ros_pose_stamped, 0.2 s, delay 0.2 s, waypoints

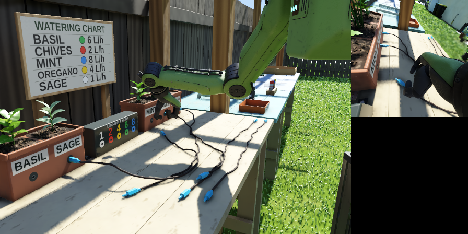R 423 -524 70, 24 -18 -96, -78 -62 -8, 13, tips 17 27 106, 17 67 108, 6 43 75, -10 40 66. Base. Camera 308 523 370, 7 -96 -26, -100 -7 0
pose: {position: {x: 0.4232, y: -0.5235, z: 0.0704}, orientation: {x: 0.888, y: -0.434, z: 0.147, w: 0.028}}
gripper: {position: 0.0132}
thumb: {thumb_x: 0.0169, thumb_y: 0.0269, thumb_z: 0.1063}
index: {index_x: 0.0172, index_y: 0.0668, index_z: 0.1077}
middle: {middle_x: 0.0063, middle_y: 0.0432, middle_z: 0.0745}
ring: {ring_x: -0.0100, ring_y: 0.0402, ring_z: 0.0662}
base: {forward: 0.0000, left: 0.0000, turn_left: 0.000}

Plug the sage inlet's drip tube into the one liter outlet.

pose: {position: {x: 0.4243, y: -0.5234, z: 0.0562}, orientation: {x: 0.834, y: -0.525, z: 0.165, w: 0.037}}
thumb: {thumb_x: 0.0169, thumb_y: 0.0268, thumb_z: 0.1063}
index: {index_x: 0.0171, index_y: 0.0668, index_z: 0.1078}
middle: {middle_x: 0.0063, middle_y: 0.0433, middle_z: 0.0749}
ring: {ring_x: -0.0100, ring_y: 0.0402, ring_z: 0.0669}
base: {forward: -0.0001, left: 0.0000, turn_left: 0.000}
